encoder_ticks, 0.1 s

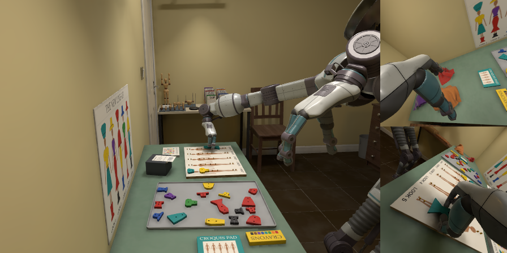R joints 81 61 -68 41 121 -91 -120, 636 -691 18, 0 3 -100, -3 100 3, 11, tips 25 36 133, 26 80 135, 9 55 82. L joints 105 94 -60 141 71 -86 66, 498 416 403, 2 1 -100, -94 -35 -3, 119, tips 22 14 152, 30 -130 154, 6 -130 154. Torso joints 460. Base. Camera 783 1053 645, -1 -96 -26, -100 1 -2
2971,2747,1275,2514,3422,1010,687,11,25,36,133,26,80,135,9,55,82,3237,3121,1371,3648,2851,1064,2797,119,22,14,152,30,-130,154,6,-130,154,460,0,0,2048

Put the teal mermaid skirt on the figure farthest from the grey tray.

2969,2742,1276,2506,3421,1011,682,7,24,38,133,26,78,134,9,55,82,3237,3121,1371,3648,2851,1064,2798,119,22,14,152,30,-130,154,6,-130,154,460,0,0,2048
